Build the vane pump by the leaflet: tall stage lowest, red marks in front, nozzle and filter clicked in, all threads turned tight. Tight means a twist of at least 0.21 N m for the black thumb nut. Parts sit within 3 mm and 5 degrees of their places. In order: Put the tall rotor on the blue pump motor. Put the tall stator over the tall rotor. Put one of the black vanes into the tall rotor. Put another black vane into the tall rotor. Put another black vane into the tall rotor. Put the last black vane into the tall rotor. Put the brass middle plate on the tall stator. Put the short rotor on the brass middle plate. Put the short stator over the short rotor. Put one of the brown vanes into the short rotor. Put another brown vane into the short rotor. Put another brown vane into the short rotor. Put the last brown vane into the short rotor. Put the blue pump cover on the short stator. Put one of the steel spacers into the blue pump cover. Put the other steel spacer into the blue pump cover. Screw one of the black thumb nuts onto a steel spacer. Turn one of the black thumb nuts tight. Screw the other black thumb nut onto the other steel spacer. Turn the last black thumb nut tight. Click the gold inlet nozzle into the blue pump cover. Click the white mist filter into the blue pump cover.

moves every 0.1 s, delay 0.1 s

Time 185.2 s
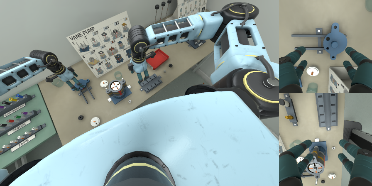C568 R502611326499600500553501415060t519462631i519538631m481539631r481462631e578548332 L396634326500600500440500580088t518552631i519448631m481447631r481552631e387550256 E475569

R577509512500506499500
R577509511500506499500
R577509510500506499500
R577510508500506499500
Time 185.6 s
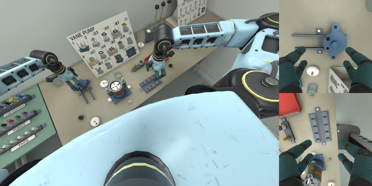C568 R525613330499600500547501412060t519462631i519538631m481538631r481462631e600547317 L396634327500600500440500580088t518552631i519448631m481447631r481552631e387550256 E475569

R577509508500506499500
R577509506500505499500e534492434 Le501502501
R577509506500505499500e527493436
R576509505500505500500e520494440
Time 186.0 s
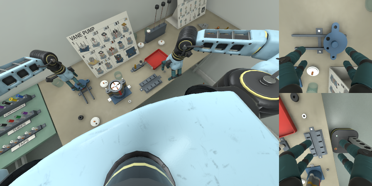C568 R548616333499600500542500409060t519462631i519538631m481538631r481462631e614544298 L396634327500600500440500580088t518552631i519448631m481447631r481552631e387550256 E475569

R574509504e515494445
R568508503500504499500e509494456
R556506502500503499500e506494466
R541504500e503498477
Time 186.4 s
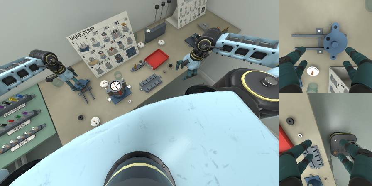C568 R570619335499600500538500407060t519462631i519538631m481538631r481462631e619542280 L396634327500600500440500580088t518552631i519448631m481447631r481552631e387550256 E475569

R524502500e501497489
Re500501496
Le501496502
hold
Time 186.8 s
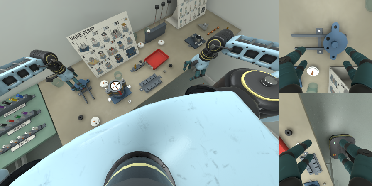C568 R580620335499600500536500407060t519462631i519538631m481538631r481462631e620541274 L396634327500600500441500580088t518552631i519448631m481447631r481552631e387550256 E475569

hold
hold
hold
hold
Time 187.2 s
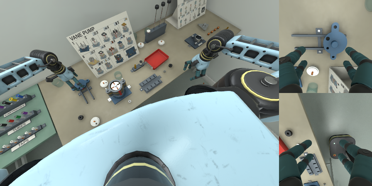C568 R580620335500600500536500407060t519462631i519538631m481538631r481462631e620541274 L396634327500600500441500580088t518552631i519448631m481447631r481552631e387549256 E475569

hold
R498499498
hold
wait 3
L502500496500502500500
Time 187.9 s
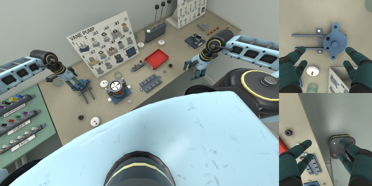C568 R580620335500600500536500407060t519462631i519538631m481538631r481462631e620541274 L396634327500600500440500580088t518552631i519448631m481447631r481552631e387549257 E475569

L505500492500505500500
L508500488500509500500
L510499486500513500500
L511499484500515500500
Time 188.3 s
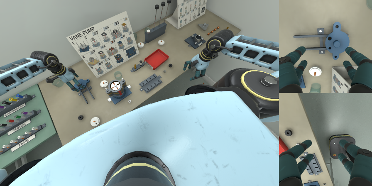C568 R580620335500600500536500407060t519462631i519538631m481538631r481462631e620541274 L397634325500600500445500583088t518552631i519448631m481447631r481552631e387549255 E475569

L511499484500516500500
L511499485500514500500
L509500487500511500500
L506500490500507500500
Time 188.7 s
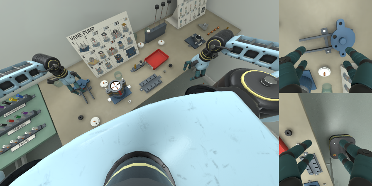C568 R580620335500600500536500407060t519462631i519538631m481538631r481462631e620541274 L401634321500600500459500591088t518552631i519448631m481447631r481552631e385548253 E475569

hold
hold
hold
hold
hold
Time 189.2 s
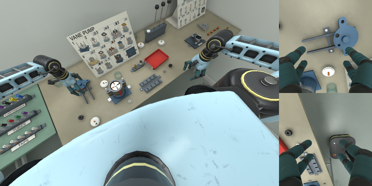C568 R580620335500600500536500407060t519462631i519538631m481538631r481462631e620541274 L402634319500600500463500593088t518552631i519448631m481447631r481552631e384547251 E475569

hold
L499500499
L498500498
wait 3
L500500499
hold
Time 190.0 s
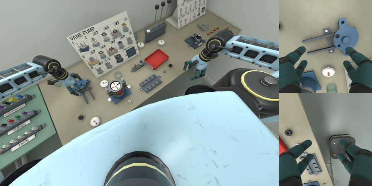C568 R580620335500600500536500407060t519462631i519538631m481538631r481462631e620541274 L401634319500600500463500593088t518552631i519448631m481447631r481552631e384547251 E475569

hold
R507500496501500499500t500489500i500510500m500511500r500490500
R516501493502499497500t500484500i500516500m500516500r500484500
R531503488503498494500
R542505484504497491500r500491500
R552507480505496488500e499489464
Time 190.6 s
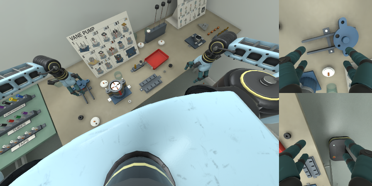C568 R585621333503600502537500407088t519447631i519552632m481551631r481448631e620540271 L401635319500600500463500593088t518552631i519448631m481447631r481552631e384548251 E475569

R558507478506496486500e497489460
R559507477506496485500
R557507478506496486500
R548506481505496488500
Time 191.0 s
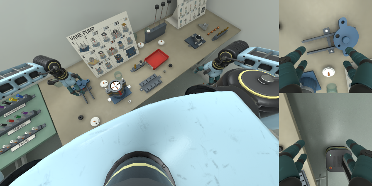C568 R603623328516598508541501409092t519446631i519554631m481554631r481446631e619537260 L401634319500600500463500593088t518552631i519448631m481447631r481552631e384548251 E475569

R538504486
R524502491502498495500
R513501495
R505500497
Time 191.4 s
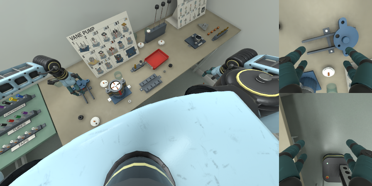C568 R614625324524596512543500410092t519446631i519554631m481554631r481446631e618533253 L401634319500600500463500593088t518552631i519448631m481447631r481552631e384548251 E475569

hold
hold
hold
R500497499499496499500
R500495499497491498500
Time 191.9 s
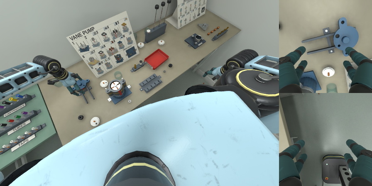C568 R615625323525596512544500410092t519446631i519554631m481554631r481446631e618533252 L401634319500600500463500593088t518552631i519448631m481447631r481552631e384548251 E475569

R500492499494483497500e500495502
R499490499491475497500e500493503
R499489499489470497500e500492504
R499488499488467497500
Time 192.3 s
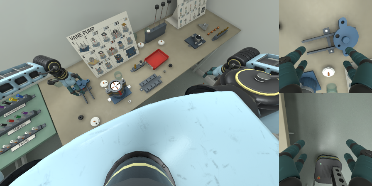C568 R615623323525596511559494419092t519446631i519554631m481554631r481446631e617532253 L401635319500600500463500593088t518552631i519448631m481447631r481552631e384548251 E475569

R500489500487466498500
R500489500486465499500
R500489500485465500500
R500490499485466501500e500494509
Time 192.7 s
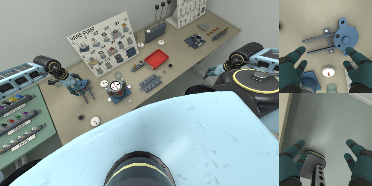C568 R615620324524597506583483447092t519446631i519554631m481554631r481446631e617529255 L401635319500600500463500593088t518552631i519448631m481447631r481552631e384548251 E475569

R500490499484466502500e501497510
R500490499484466503500e501499511
R500489500483466504500e502499512
R500489500483467505500
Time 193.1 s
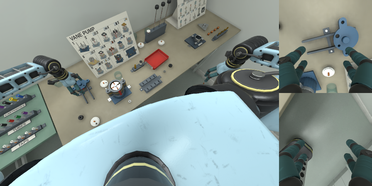C568 R615617323522598498596478483092t519446631i519554631m481554631r481446631e617527258 L401635319500600500463500593088t518552631i519448631m481447631r481552631e384548251 E475569

R500489500482468506500
R500489500482468507500
R500489500481469508500
R500489500482471508500
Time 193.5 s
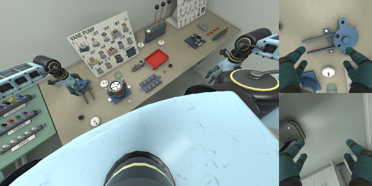C568 R615613323518597486597485519092t519446631i519554631m481554631r481446631e618527262 L401635319500600500463500593088t518552631i519448631m481447631r481552631e384548251 E475569

R500489500484476508500
R500491500487481506500
R499493500492488504500
R500496499
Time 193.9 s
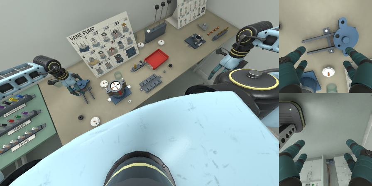C568 R615611324515596475589498545092t519446631i519554631m481554631r481446631e618527268 L401635319500600500463500593088t518552631i519448631m481447631r481552631e384548251 E475569

hold
hold
hold
hold
R490499501499505500500t500512500i500489500m500488500r500511500 L502494495500505500500
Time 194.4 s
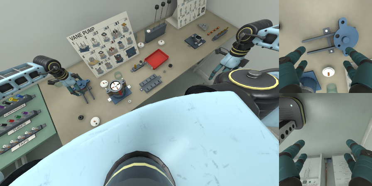C568 R615610324515595473588500548092t519446631i519554631m481554631r481446631e618527269 L401635319500600500463500593088t518552631i519448631m481447631r481552631e384548251 E475569

R480498504499512499500e501508512 L505488490500511500500
R466497507498522499500t500512500i500489500m500488500r500511500e501510519 L509480483500521500500
R456496509498531498500t500505500i500490500m500495500r500509500e501514523 L512475479500529500500
R450495511497538498500t500505500i500496500m500495500r500504500 L513471476500536500500
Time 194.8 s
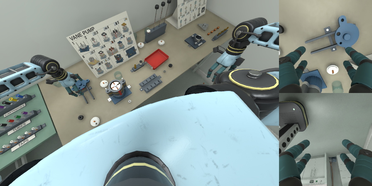C568 R609609325512595470593500536070t519458631i519544631m481543631r481456631e619528271 L403631316500600500475500597088t518552631i519448631m481447631r481552631e383546249 E475569

R449495511497542497500t500503500i500496500m500496500r500504500 L513470475500540500500
R450495510497544497500t500503500i500497500m500495500r500504500 L513471476499543500500
R452496509497545496500t500508499i500487499m500487499r500513499 L513471477499544500500
R454496508498545496500t500503500i500496500m500495500r500504500 L513472477499544500500
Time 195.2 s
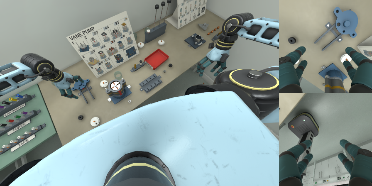C568 R594608328501593464600497494061t519462631i519539631m481538631r481461631e619532279 L407622309499600501516499599088t518552631i519448631m481447631r481552631e380542242 E475569

R456496508498545495500t500499500i500501500m500502500r500499500 L513472477499544500500
R457496507498545495500i500505500 L513471476499544500500e496489483
R458496506498545494500m500505500e499507510 L513471475499543500500e497488483
R459496506498545494500 L513470475499542500500
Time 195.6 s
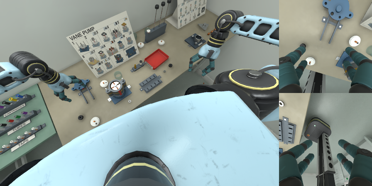C568 R580607331489593465586491450058t519463631i519537631m481537631r481463631e618534284 L411613302499600500558500581088t518552631i519448631m481447631r481552631e378539237 E475569

R459496505499544494500 L514471475499540500500
R459496505499544493500 L513473477499534500500
R459496504499544493500 L510477481499526500500
R459496504499545492500 L507484486500516500500
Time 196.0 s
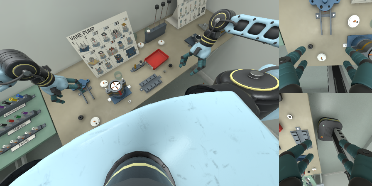C568 R567606334481594470554485417059t519462631i519538631m481538631r481462631e618536287 L415605295499600500586501552088t518552631i519448631m481447631r481552631e377536231 E475569

R459496504500545492500
R458496503500545491500
R458496503500544491500
R457496503500544491500
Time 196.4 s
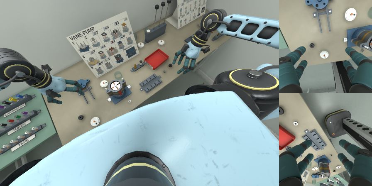C568 R555605335478596480509482402059t519462631i519538631m481538631r481462631e617536290 L416602293499600501590501543088t518552631i519448631m481447631r481552631e377535229 E475569

R456496502500544490500
R455495502501544490500
R453495502501544489500
R451495502502544489500
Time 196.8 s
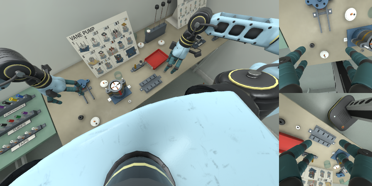C568 R542604337482598490464483408060t519462631i519538631m481538631r481462631e614540297 L417602293499600501590501543088t518552631i519448631m481447631r481552631e377535228 E475569

R448495502502544488500
R446495502502543488500e454528556
R445495502502541488500e445528556
R450495502502535490500e446521548
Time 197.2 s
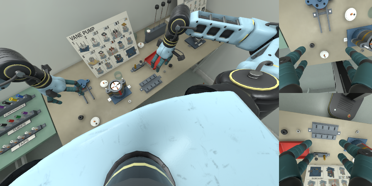C568 R527603338492600497426492433060t519462631i519538631m481538631r481462631e605548312 L417602293499600501590501543088t518552631i519448631m481447631r481552631e377535228 E475569

R458496501502527492500
R472497500502517495500
hold
hold
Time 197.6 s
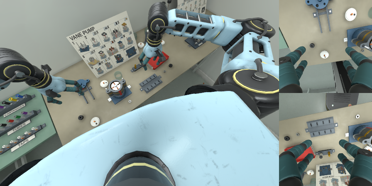C568 R515602339500600500410500456060t519462631i519538631m481538631r481462631e591554324 L417602293499600500590501543088t518552631i519448631m481447631r481552631e377535228 E475569

hold
R500500499500501500500
hold
hold
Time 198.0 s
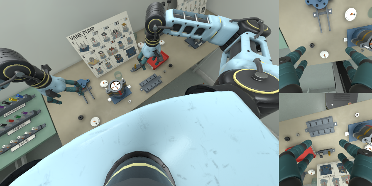C568 R514602339501600500409501458060t519462631i519538631m481538631r481462631e588554326 L417602293499600501590501543088t518552631i519448631m481447631r481552631e377535228 E475569

hold
R501499499
hold
R502499499
R502499500 L501499500
hold
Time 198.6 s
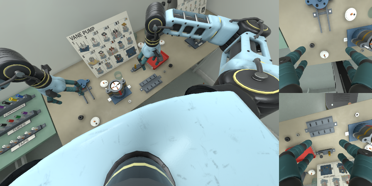C568 R514602339501600500409501459060t519462631i519538631m481538631r481462631e588554326 L417602293499600501590501543088t518552631i519448631m481447631r481552631e377535228 E475569

hold
R501500499
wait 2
B499499501
B495496506
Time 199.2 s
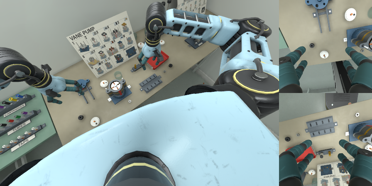C568 R514602339501600500409501459060t519462631i519538631m481538631r481462631e589554325 L417602293499600501590501543088t518552631i519448631m481447631r481552631e377535229 E475569

B488491512
L502499498500500500500 B481486519
B475481525
B470476531
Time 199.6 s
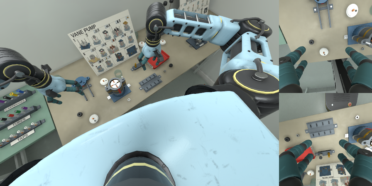C568 R515602338501600500409501459060t519462631i519538631m481538631r481462631e590554325 L417602292499600500590501543088t518552631i519448631m481447631r481552631e377535230 E475569

B464472537
B459468542
B455464547
L502499498 B452460551
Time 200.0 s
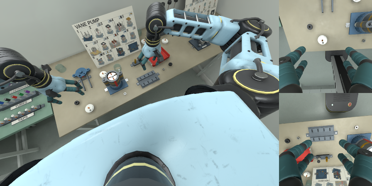C568 R514602338501600500409501458060t519462631i519538631m481538631r481462631e589554325 L417602293499600500590500543088t518552631i519448631m481447631r481552631e375535232 E475569

B449457555
B446455557
B443453560
B442452561
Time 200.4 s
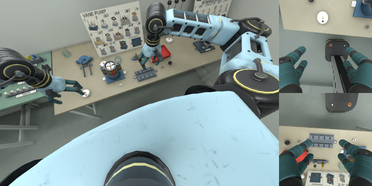C568 R514602339501600500409501458060t519462631i519538631m481538631r481462631e588554326 L417602293499600500590500543088t518552631i519448631m481447631r481552631e374535233 E475569

B441451562
B441451562
B442451562
B443453560
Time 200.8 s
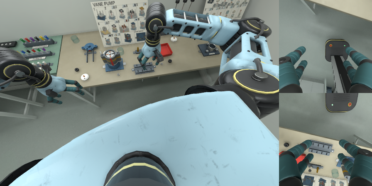C568 R514602339501600500409501458060t519462631i519538631m481538631r481462631e588554326 L417602293499600500590500543088t518552631i519448631m481447631r481552631e374535234 E475569

B445455558
B448457555
B451459552
B454463548
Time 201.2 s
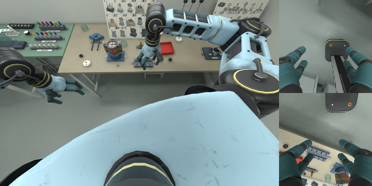C568 R514602339501600500409501458060t519462631i519538631m481538631r481462631e587554326 L417602293499600501590501543088t518552631i519448631m481447631r481552631e374535233 E475569

B458467544
B464471538
B469475533
B474479527
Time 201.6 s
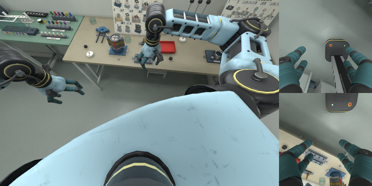C568 R514602339501600500409501458060t519462631i519538631m481538631r481462631e587554326 L417602293499600501590501543088t518552631i519448631m481447631r481552631e375535232 E475569

B480484521
B486490513
B493495507
hold
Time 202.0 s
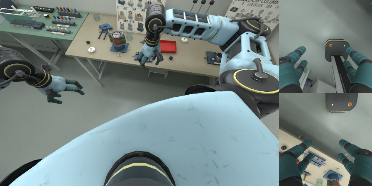C568 R514602339500600500409500458060t519462631i519538631m481538631r481462631e587554326 L417602293499600500590501543088t518552631i519448631m481447631r481552631e376535230 E475569

hold
hold
hold
hold
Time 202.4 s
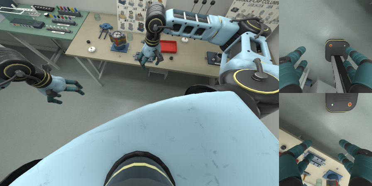C568 R514602339501600500409501459060t519462631i519538631m481538631r481462631e589554325 L417602293499600500590501543088t518552631i519448631m481447631r481552631e378535228 E475569

E503498
E521490
E551476
E579463
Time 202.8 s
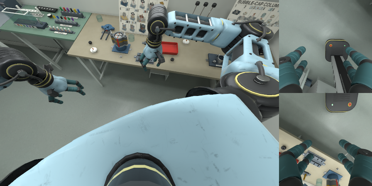C567 R518602338501600500408501462060t519462631i519538631m481538631r481462631e592554322 L419602295499600500592501539088t518552631i519448631m481447631r481552631e377535233 E477568

E592457
E581462
hold
hold
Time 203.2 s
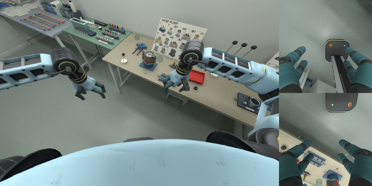C558 R550604323501600500400501495060t519462631i519538631m481538631r481462631e614556283 L442604316499600501600501506088t518552631i519448631m481447631r481552631e382537271 E497559

hold
hold
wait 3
B501500499
B504498497
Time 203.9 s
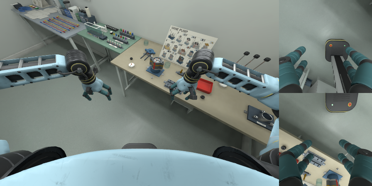C556 R555604319501600500400501501060t519462631i519538631m481538631r481462631e617557276 L447604319499600501600501501088t518552631i519448631m481447631r481552631e384538277 E500557

B510494492
B518489486
B525485480
B531482475
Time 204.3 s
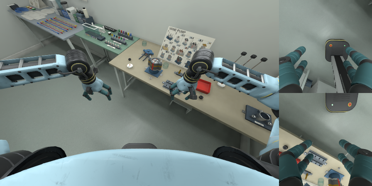C556 R555604320501600500400501501060t519462631i519538631m481538631r481462631e618557277 L447604319500600501600500501088t518552631i519448631m481447631r481552631e385538279 E500557

B536478471
B542475466
B546471462
B550469459
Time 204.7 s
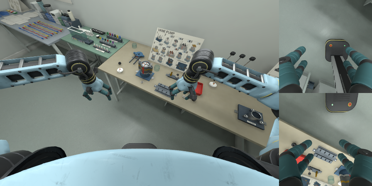C556 R555604320501600500400501501060t519462631i519538631m481538631r481462631e617557276 L447604319500600501600500501088t518552631i519448631m481447631r481552631e384538278 E500557

B554466456
B557465453
B559463451
B560462451
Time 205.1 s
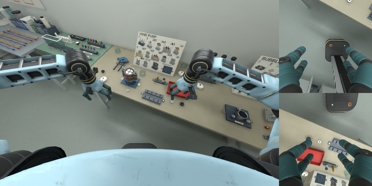C556 R555604320501600500400501501060t519462631i519538631m481538631r481462631e617557276 L447604319499600501600501501088t518552631i519448631m481447631r481552631e384538277 E500557

B561462451
B560462451
B559463451
B557464452
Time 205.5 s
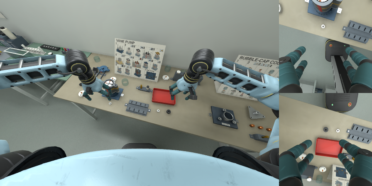C557 R555604319501600500400501501060t519462631i519538631m481538631r481462631e617557275 L447604319499600501600501501088t518552631i519448631m481447631r481552631e384538277 E500557

B555466455
B552468458
B548470461
B543473464
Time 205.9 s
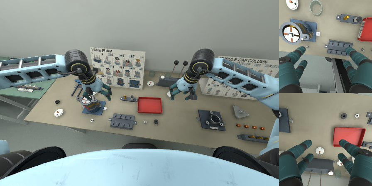C557 R554604319501600500400501501060t519462631i519538631m481538631r481462631e617557275 L447604318499600501600501501088t518552631i519448631m481447631r481552631e384538276 E500557

B538477469
B533481474
B527484479
B520488484
